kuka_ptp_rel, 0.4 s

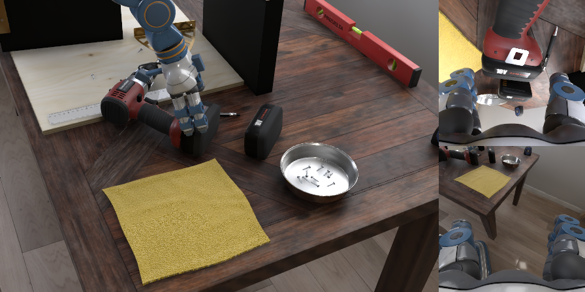R joints 2 21 -4 139 91 40 -77, 392 -34 947, 34 81 -49, 94 -33 10, 115, tips 0 -72 116, 15 70 117, -15 70 117. L joints 85 23 35 104 -24 25 -114, 334 590 866, 35 11 -93, -29 96 1, 112, tips 0 68 117, 15 -64 120, -15 -68 118. Torso joints 107. Camera 642 -267 1546, -21 72 -66, 95 32 4

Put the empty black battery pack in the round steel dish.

L: PTP_REL {A1 -22.22, A2 -2.78, A3 -21.00, A4 2.42, A5 -11.60, A6 -8.59, A7 31.76}
L: GRIP(88.3)
L: SET_thumb({thumb_x 0.0, thumb_y -14.2, thumb_z -1.0})
L: SET_index({index_x 0.0, index_y 14.3, index_z 0.0})
L: SET_middle({middle_x 0.0, middle_y 14.9, middle_z -0.2})
